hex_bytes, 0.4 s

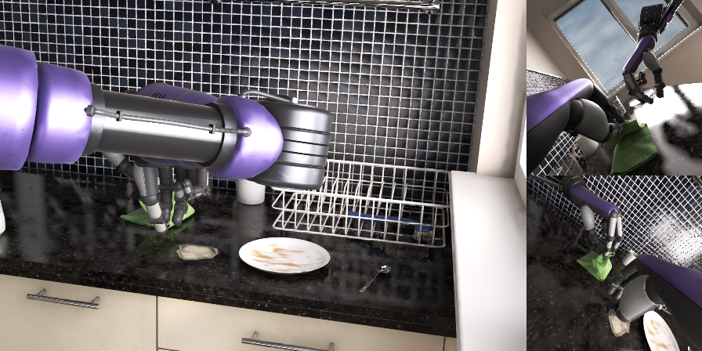R -199 548 1539, 6 99 16, 31 -17 93, 23, tips 26 57 218, 41 106 219, 11 107 219, -17 70 115, -37 68 104. L -249 517 1728, 61 75 -25, -69 66 30, 0, tips 26 -67 218, 43 -89 220, 11 -90 220, -18 -76 98, -39 -73 89. Camera 614, 1 27 96, 100 -4 0

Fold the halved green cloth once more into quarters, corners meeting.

85D814810800800800DD88008008008008008008008008008008008008008008007F38D47C99157F77F4FFF80080080080080080080180E7F7800800800800800800
